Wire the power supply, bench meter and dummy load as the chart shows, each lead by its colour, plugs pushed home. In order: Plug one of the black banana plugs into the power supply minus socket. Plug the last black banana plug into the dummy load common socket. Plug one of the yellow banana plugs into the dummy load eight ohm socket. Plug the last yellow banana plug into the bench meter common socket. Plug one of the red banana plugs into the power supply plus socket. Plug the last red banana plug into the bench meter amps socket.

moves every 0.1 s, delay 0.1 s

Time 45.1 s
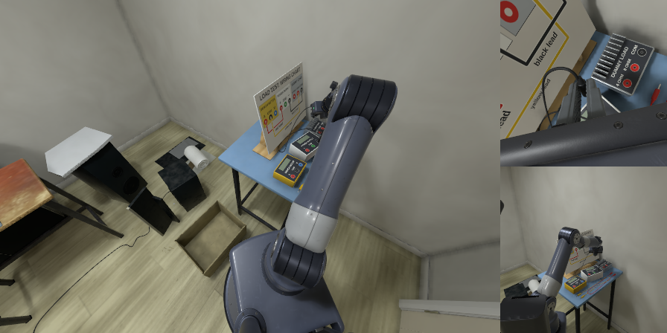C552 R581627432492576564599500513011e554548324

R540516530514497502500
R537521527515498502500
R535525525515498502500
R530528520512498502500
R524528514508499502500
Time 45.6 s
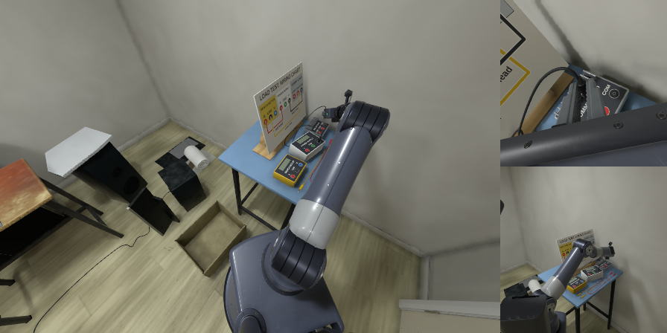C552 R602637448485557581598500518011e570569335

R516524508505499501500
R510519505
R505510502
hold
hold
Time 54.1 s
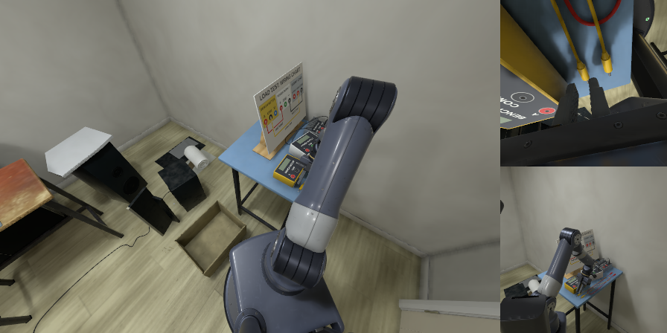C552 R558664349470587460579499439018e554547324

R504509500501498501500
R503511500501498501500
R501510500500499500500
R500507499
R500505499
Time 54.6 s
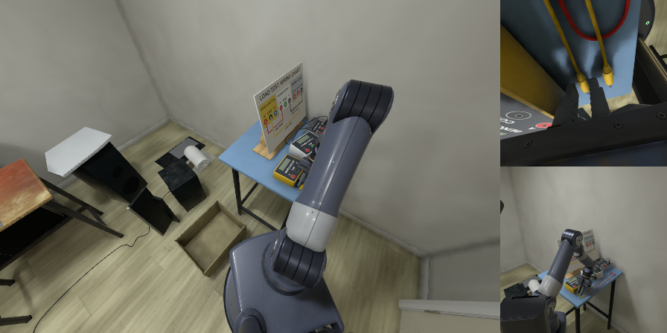C552 R559668349470586460581500441018e555550326

hold
hold
R500500500500500500482
hold
hold
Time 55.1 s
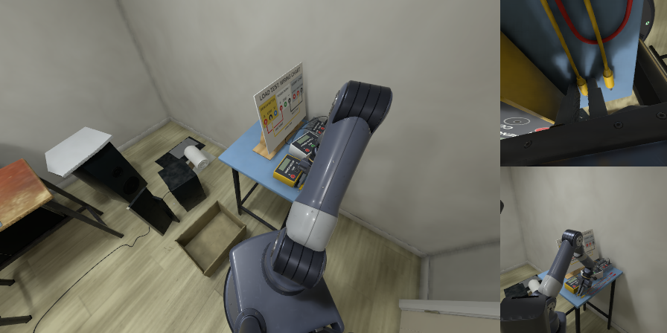C552 R559669349470586459581500441012e556551327

hold
hold
hold
R504485503501499499500
R510469506503498498500
R517461508507495495500
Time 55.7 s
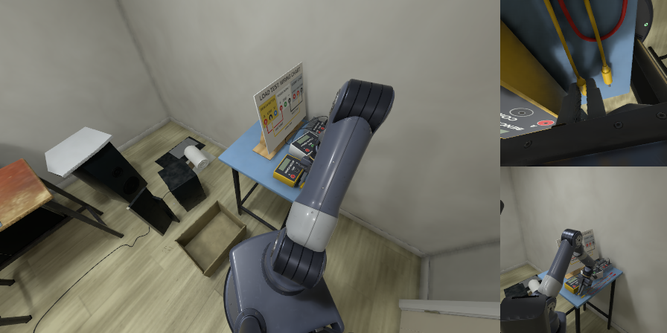C552 R560665350472587460581500442011e555550326

R522459510511491493500
R525458513513489492500
R527459516514489492500
R530460520514490493500
R533462523514490493500
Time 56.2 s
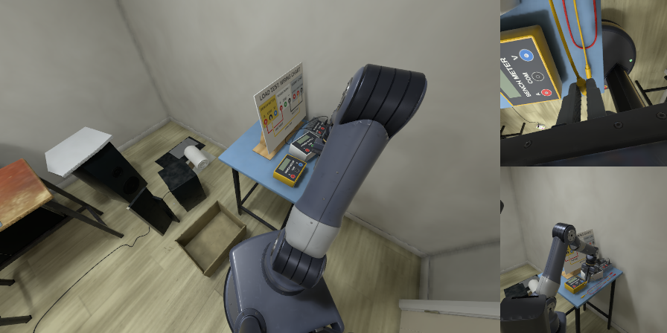C552 R573643357489597478590501457011e550537311

R535464527514489493500
R535467529515489494500
R534472532515490495500
R534476535516490496500
R533481538516489496500
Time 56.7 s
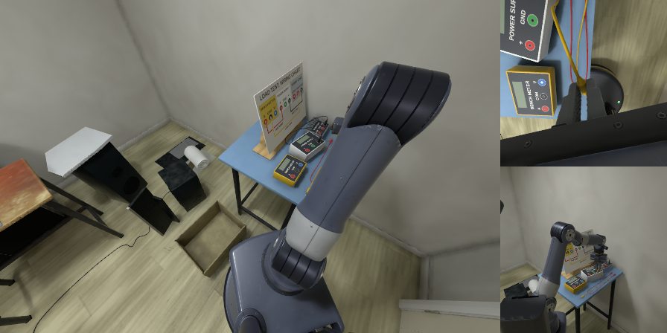C552 R592625374501600504597500476011e550534305

R531485539516489496500
R528490542516489497500
R525495543517490498500
R522501543517490499500
R518505543517489500500
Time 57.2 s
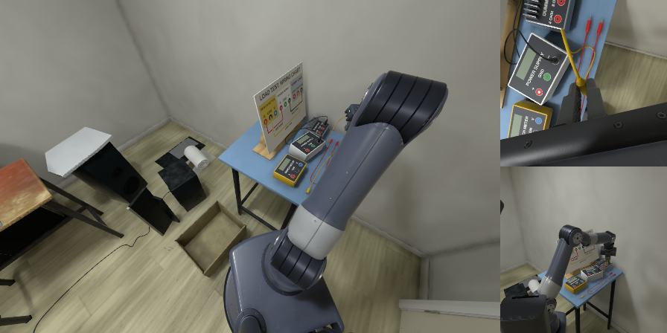C552 R607619396501594534600500496011e558539310

R513509543517489500500
R509513542516490501500
R504517541516490502500
R499521539517489502500
R495523536517490503500
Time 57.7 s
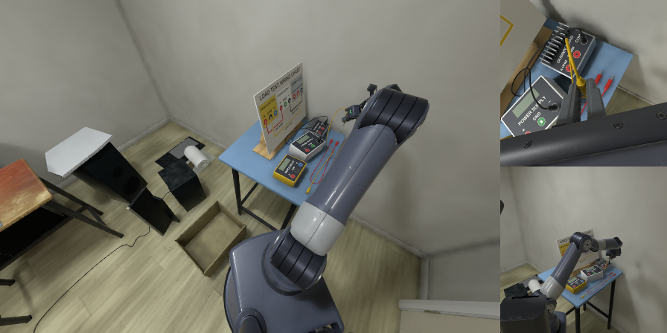C552 R613626420490580559599500517011e569552320

R493523534516490504500
R490525531516489505500
R487526528516489505500
R486526525514491505500
R486524521511492505500
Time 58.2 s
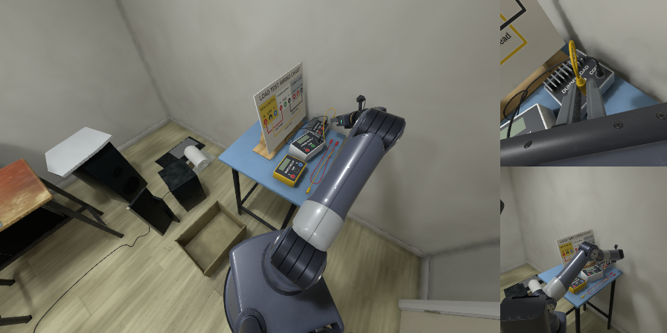C552 R608639437471559575593499537011e577569330

R489522516507495503500
R492517512504498502500
R495509506
hold
R500499499
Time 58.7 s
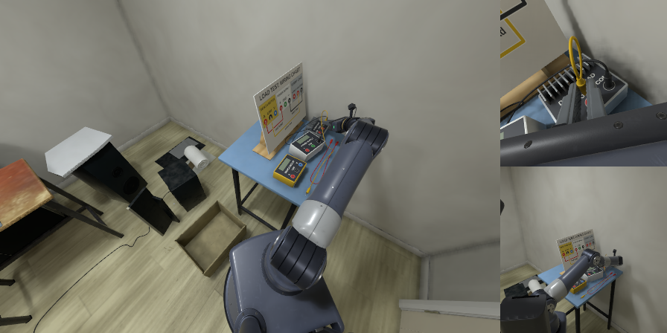C552 R604648444463550578590500543011e580583337

hold
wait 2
R499500499
R500502498
R500503498
R500503498
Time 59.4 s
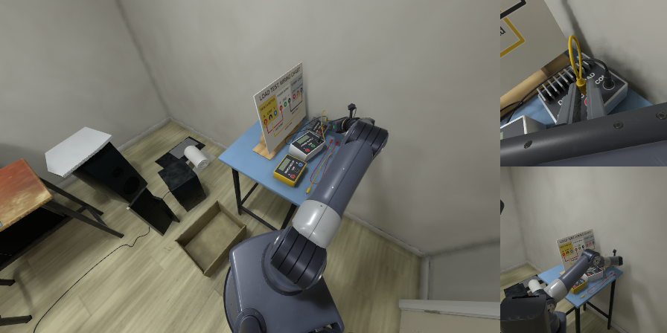C552 R604649444463550578590500543011e580584337

R499503499
R500504499
R500504499
R500504499
R499503499
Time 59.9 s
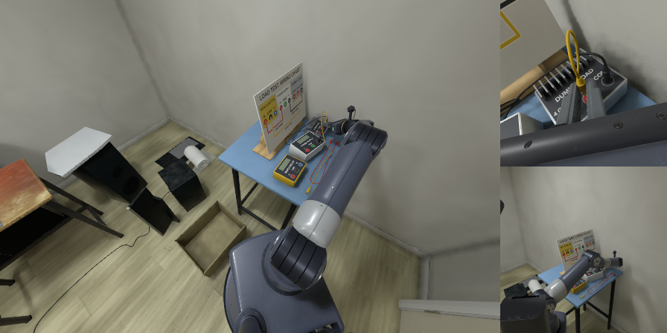C552 R604651444463550578590500543011e581585337

R499504499
R499504499
R499505499
R499506499
R499507499
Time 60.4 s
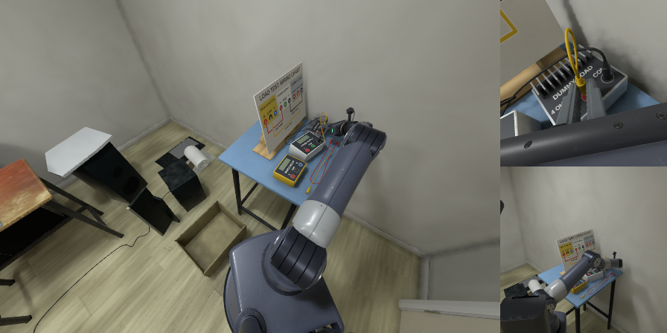C552 R604653444463550579590500543011e581586337

R500507499
R500508499
R499509499
R499509499
R499509499
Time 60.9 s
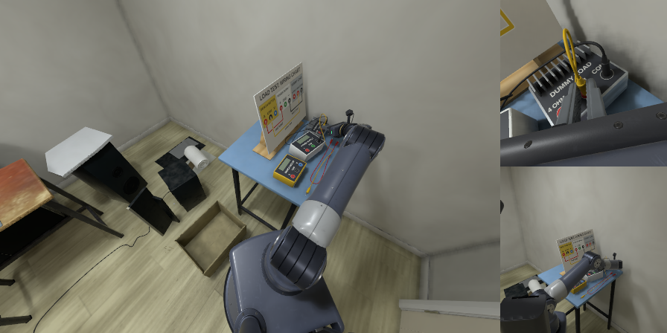C552 R604656444463549579590500543011e581588338

R499510499
R500500500499500500500
hold
hold
hold
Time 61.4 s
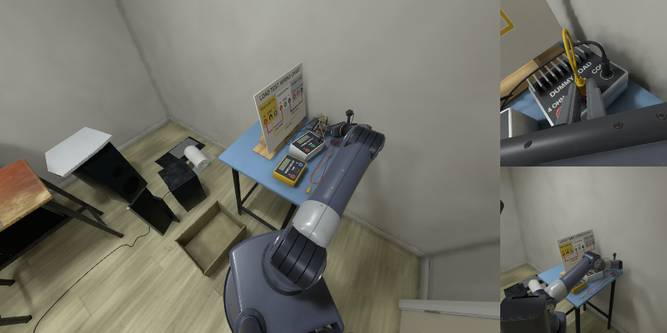C552 R604656444463549579590500543011e581588338

hold
hold
R499499499499500499500
R499498499
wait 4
R500498499500500500514
R500498499500500500510
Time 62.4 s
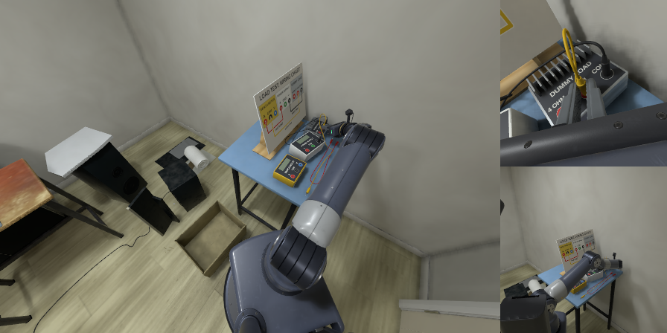C552 R604656444463550578590500543011e581587338

hold
hold
hold
hold
R502492488498502499500
R505486478495504498500
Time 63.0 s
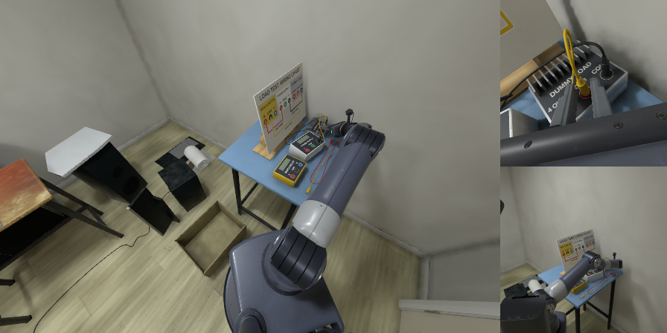C552 R604655443463551578591500542021e581587337

R504485475490506496500
R501490478486508495500
R499491477485510494500
R498492475484510495504
R497493473484510496500
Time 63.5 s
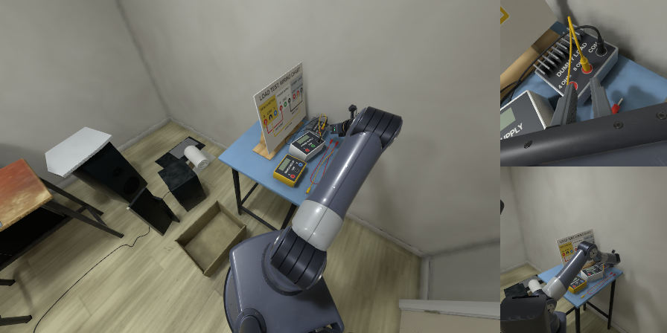C552 R606649431479569569596500529021e576569331

R496494470484510497500
R494495467483510497500
R493496465483510497500
R491498464484510498500
R489500462483510499500
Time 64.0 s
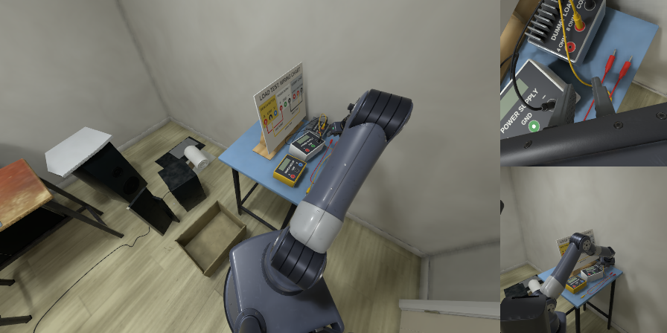C552 R604647413496588548600500509025e567554325

R487502459483510500500
R486502458483510501500
R485503458483509502500
R483505458483509502500
R481507458483510502500
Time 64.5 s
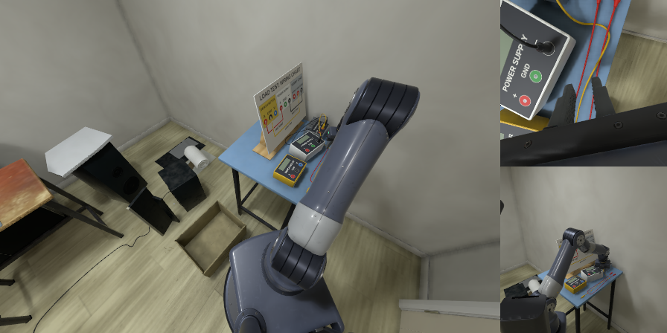C552 R597648391502598520600500491025e560546319

R479508457483510503500
R478509459483510504500
R478509460483510505500
R477510462484510505500
R476511464484510505500
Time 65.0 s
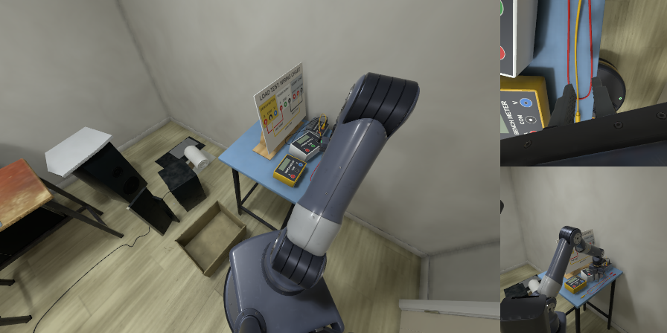C552 R586653369497599489596500472025e556543317

R476511467484510506500
R477511469485510507500
R477510472485510508500
R479510476485509508500
R481510480487509507500
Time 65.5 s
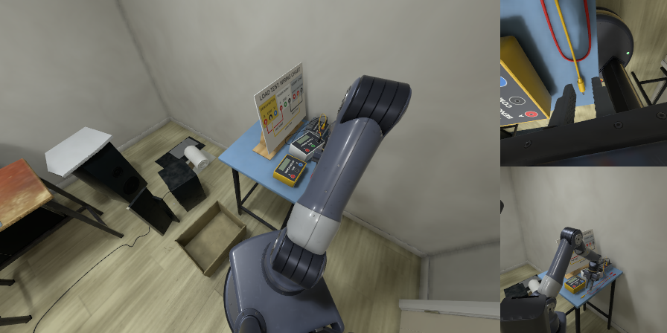C552 R573659352481591463589500454025e556545320

R483508484489508507500
R485508486492506505500
R487509488495503503500
R492505492
hold
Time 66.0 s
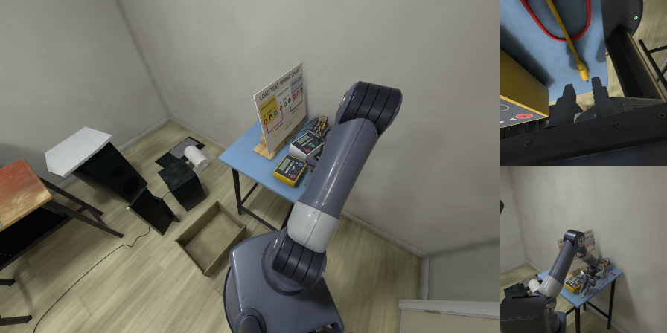C552 R565664345469582452583500445025e559550325

hold
hold
hold
R500500500
R501500500
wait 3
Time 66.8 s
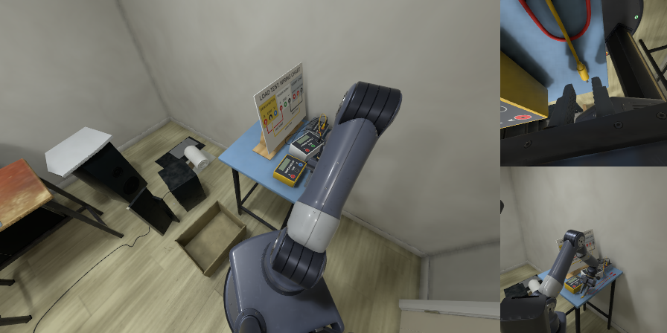C552 R565664344469582452583500445025e559551325

R501505499
R502510498500501501500
R502511499
R501509499500500500500
R500507499
R499504500
